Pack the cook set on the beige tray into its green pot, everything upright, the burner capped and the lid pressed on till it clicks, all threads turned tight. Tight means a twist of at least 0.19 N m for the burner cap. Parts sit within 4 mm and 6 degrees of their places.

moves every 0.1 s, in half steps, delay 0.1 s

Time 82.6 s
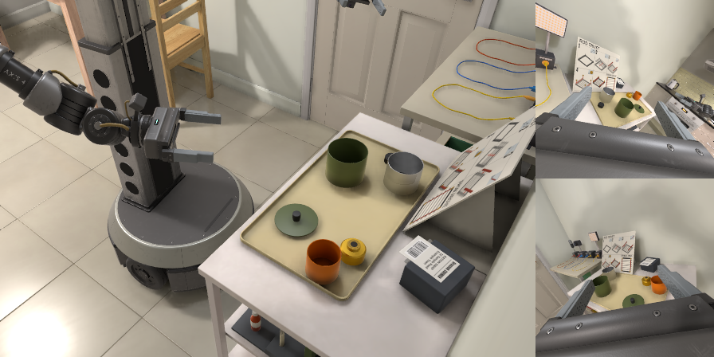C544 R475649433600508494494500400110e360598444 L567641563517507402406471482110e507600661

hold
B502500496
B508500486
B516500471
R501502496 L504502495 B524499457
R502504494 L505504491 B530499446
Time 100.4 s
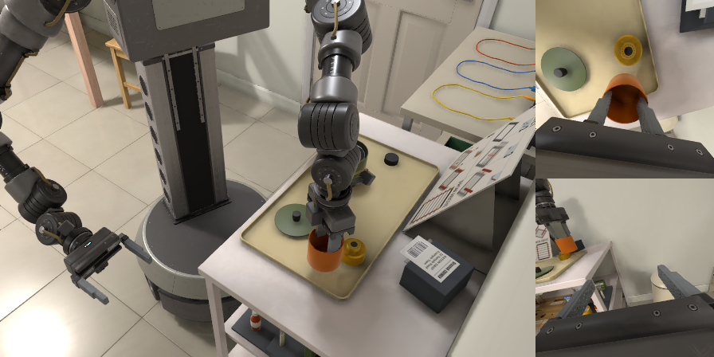C544 R429708390581508442442500418110e337657460 L530690403501600500537500407045e541600459

L526468592499476502500e629446549
L528474606500474503500e621456560
L528478612502472501500e604460559
Re496506499 L528482612502472501500e591470562
L528480612502474501500
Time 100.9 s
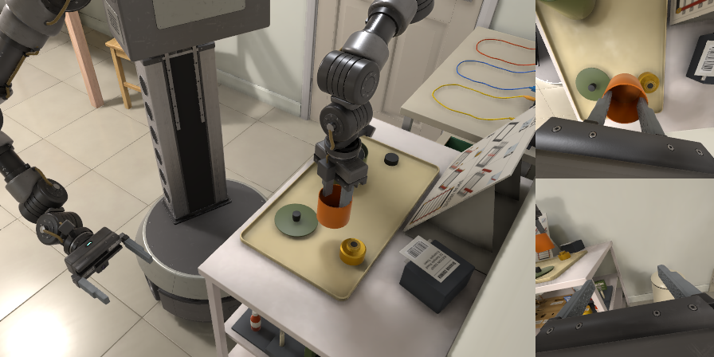C544 R429708390581508442442500418110e337657460 L537683427501600499557499418045e569589473

L530480613503474502500
L533482613503472502500e572482570
L533482613503472500500e562466567
L530482613503472500500e552468567
L525482610503474500500e555478572
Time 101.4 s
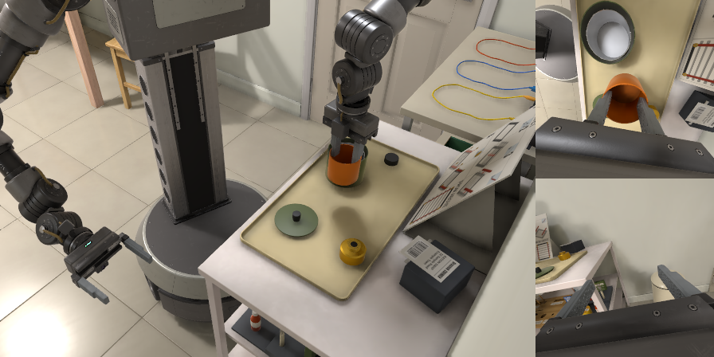C544 R429708391581508443442500418110e337657460 L545678455500600499574499433045e587583490

L526484600502476501500e548486571
L524488588502478501500
L519502566504482501500
L510510542503488500500
L503514518503494500500
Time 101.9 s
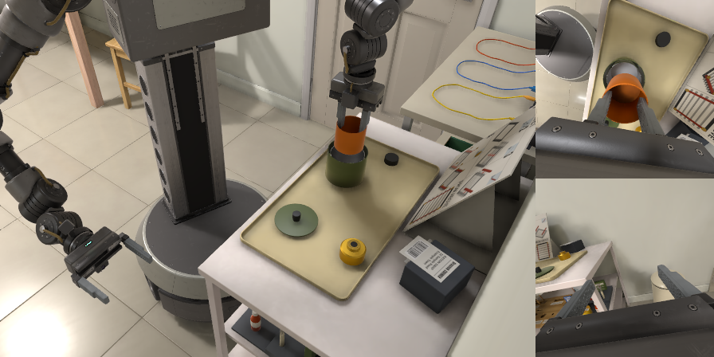C544 R429708391581508442442500418110e337657460 L550676474500600500585500447045e596582504

L501512506500496500500
L502508501
hold
hold
hold
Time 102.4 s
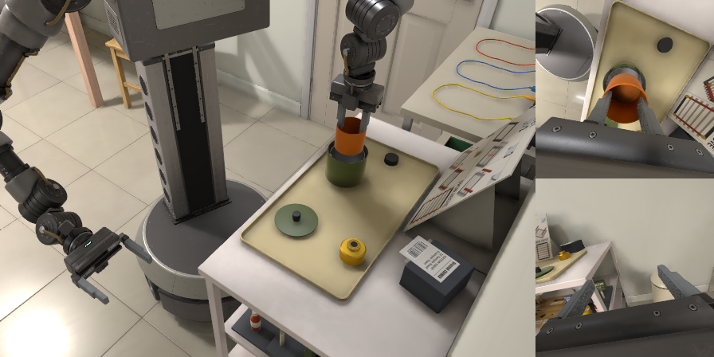C544 R429708391581508442442500418110e337657460 L550678475500600500586500448045e596583504

L499512502
L500530503
L500552503
L500564500
L500570500
L500568500500500500500
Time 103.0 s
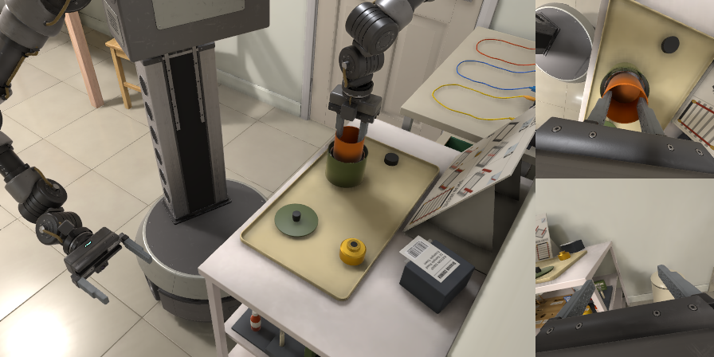C544 R429708390581508442442500418110e337657460 L550689475500600500586500448045e596594503

L500554500
L500538500e495526496
L500524500e498514499
L502518501e498508499
L500508500
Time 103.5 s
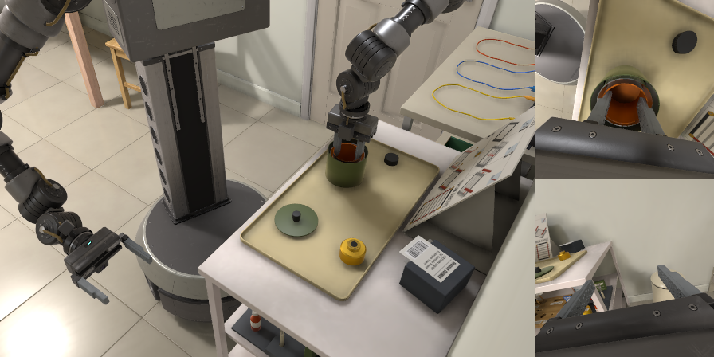C544 R429708390581508442442500418110e337657460 L550700475500600500586500448045e595600502

hold
hold
L500502500500500500490
L500502500500500500490
L500502500500500500490
L500502500500500500490
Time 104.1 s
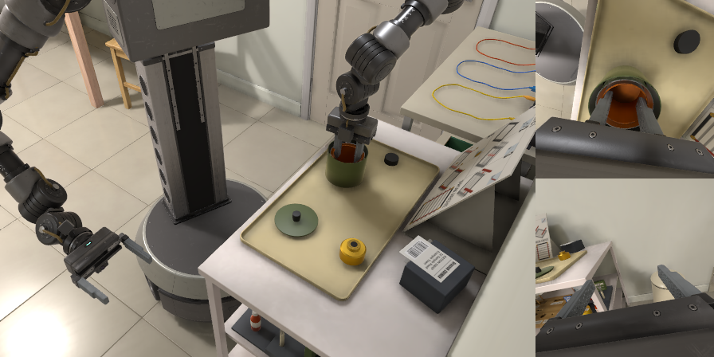C544 R429708390581508442442500418110e337657460 L550701475500600500586500448035e595601502

hold
hold
hold
hold
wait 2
L500482500
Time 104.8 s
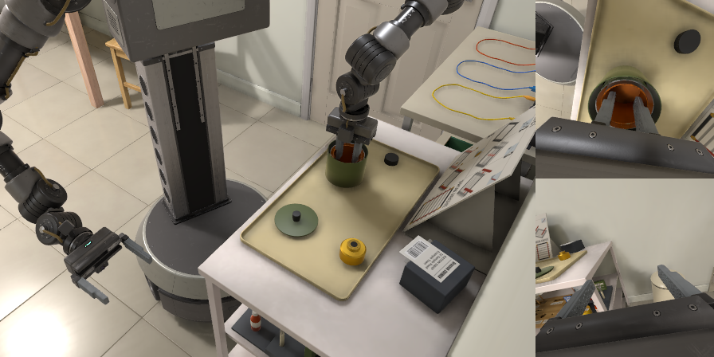C544 R429708390581508442442500418110e337657460 L550701475500600500586500448032e595601502

L502464501500498500500
L502450501500494500500
L508448503500488500523
L527460511500480500500
L552476521500472500500
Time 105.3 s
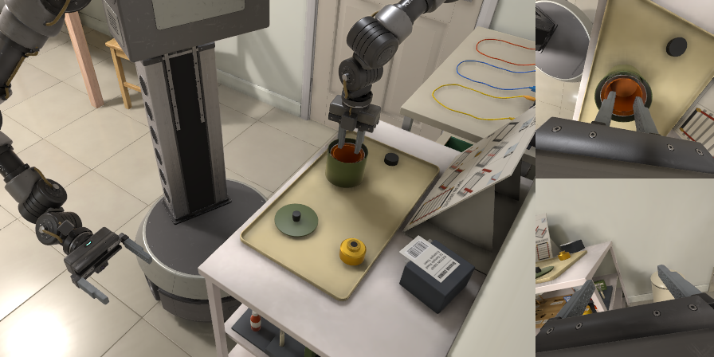C544 R429708390581508442442500418110e337657460 L553690476500600500589500455032e597593506

L579492532500466500500
L597500539500462500500e538490597
L600518541500460500500e531502596
L594536539500460500500e521518583
L579554532500462500500e513528561
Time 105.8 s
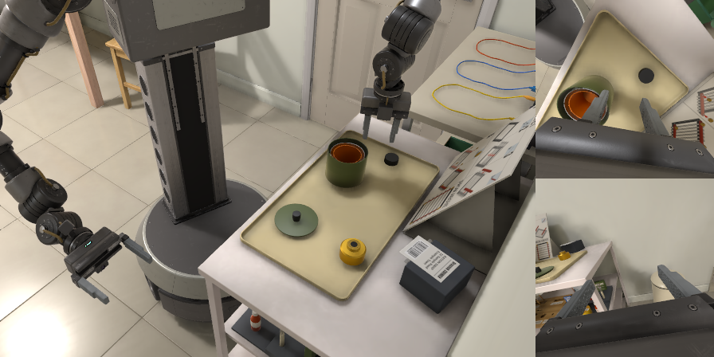C544 R429708391581508442442500418110e337657460 L575693485500600500599500486055e606593528

L558562523500468500500
L533556513500478500500
L515542507500486500500
L504526501
L500516500500496497500
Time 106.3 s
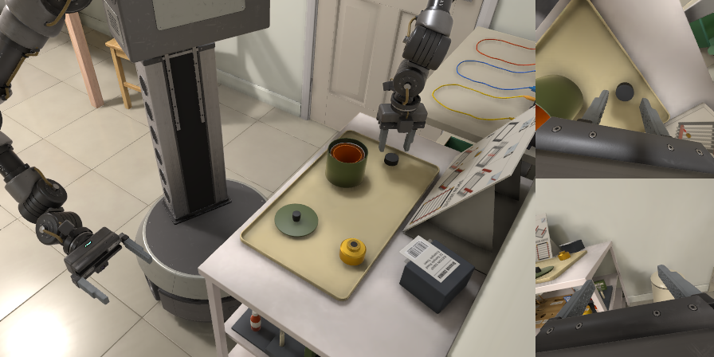C544 R429708390581508442442500418110e337657460 L583705488499600500600501504055e606600532

hold
L500502500500500500500
hold
hold
hold
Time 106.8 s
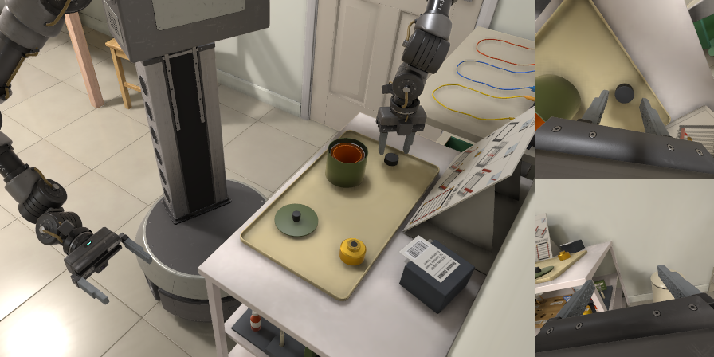C544 R429708390581508442442500418110e337657460 L583706488500600500600500505055e606600532

L500510500
L500522500
L500528500
L500528500
L500522500
L500514500
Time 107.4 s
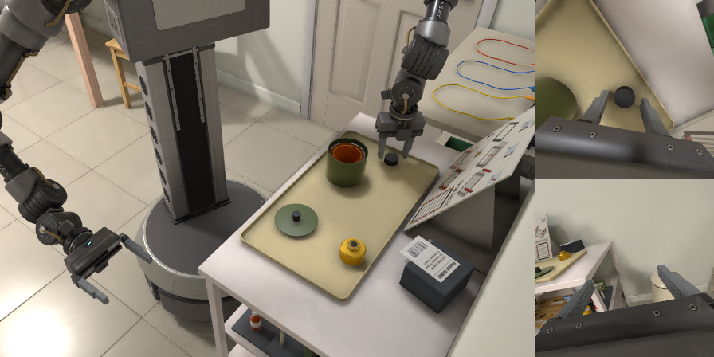C544 R429708390581508442442500418110e337657460 L583711488500600500600500505055e605604531

L500508500
hold
hold
L498498499500500500460
L498498499500500500460
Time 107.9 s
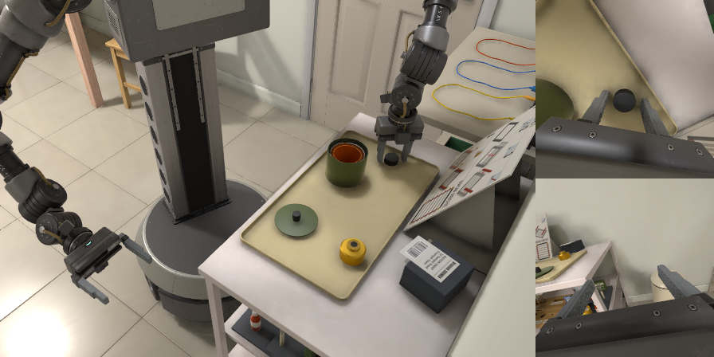C544 R429708390581508442442500418110e337657460 L583713488500600500600500505055e605605530

L500498500500500500460
L500500500500500500460
L500500500500500500464
hold
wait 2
L498486496500498500500
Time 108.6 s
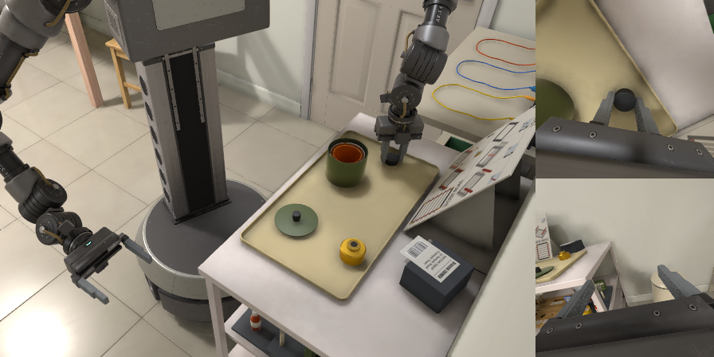C544 R429708390581508442442500418110e337657460 L583713488500600500600500505035e605605530

L496470489500496500500
L485464468500492500500
L472470442500486500500e488484442
L462478416500480500500
L456484404500476500500
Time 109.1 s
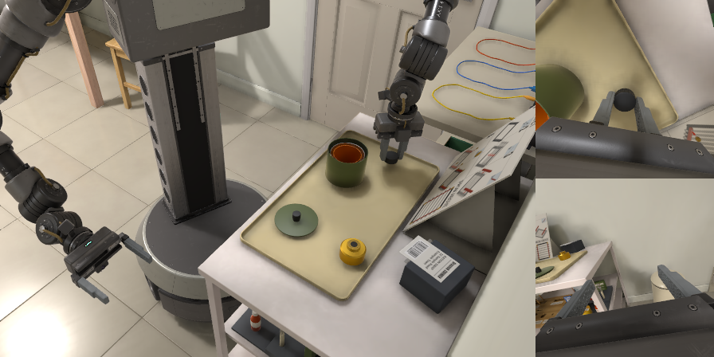C544 R429708391581508442442500418110e337657460 L580707482500600500599500511035e604602525

L453486399500474500500
L453486401500474500500
L454486400500474500500
L453486399500474500500e447500409
L453488399498474499500e441498410
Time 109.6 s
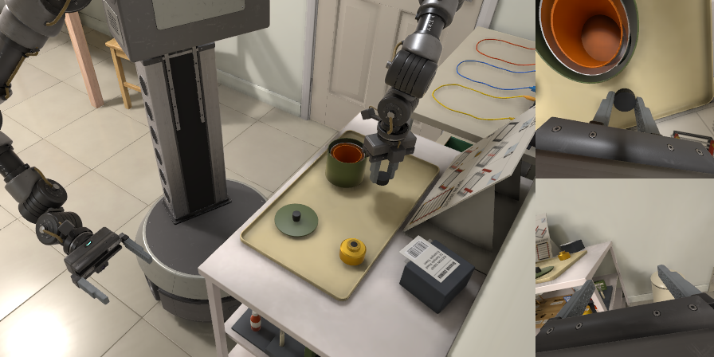C544 R429708391581508442442500418110e337657460 L568703455500600500594500534035e592603498

L453486399498476499500
L453486399498476499500
L454486400500474500500
L454486400500474500500
L453486401500474500500
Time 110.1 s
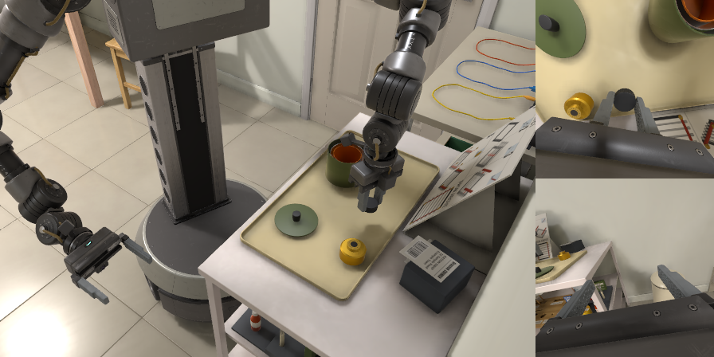C544 R429708390581508442442500418110e337657460 L556699429500600500584500554035e574603477

L459490411498478499500
L466496424498480499500
L477504446498484499500
L487512469498490499500
L496514486498494499500
